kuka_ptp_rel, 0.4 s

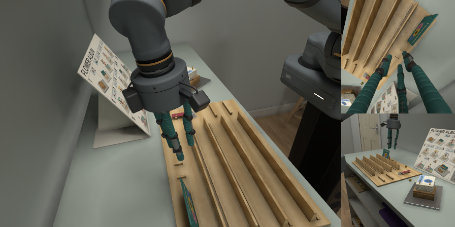R joints -62 57 47 61 -30 96 -9, 556 172 124, -14 -2 -99, 24 97 -6, 38. Torso joints 748. Camera 606 514 461, -9 -81 -58, -98 17 -9

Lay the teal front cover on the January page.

PTP_REL {A1 8.34, A2 -19.37, A3 7.84, A4 -16.03, A5 -2.83, A6 12.06, A7 19.18}
GRIP(30.4)
